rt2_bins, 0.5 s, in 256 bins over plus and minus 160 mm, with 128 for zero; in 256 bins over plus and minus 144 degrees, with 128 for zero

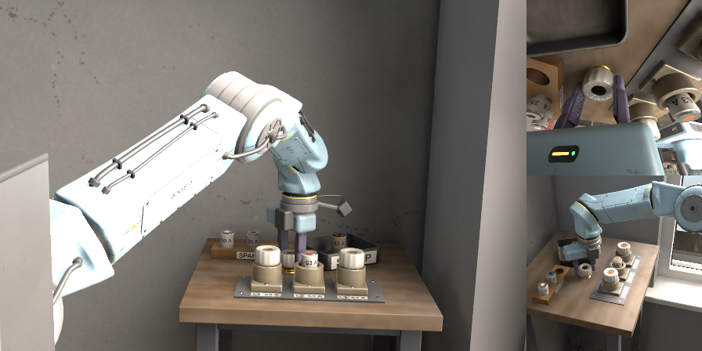R 658 -315 32, 0 -1 -100, -82 -58 1, 41. Camera -555 -280 414, 98 3 -19, 3 -100 2

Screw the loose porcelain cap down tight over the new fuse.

0 112 124 182 128 128 128 143
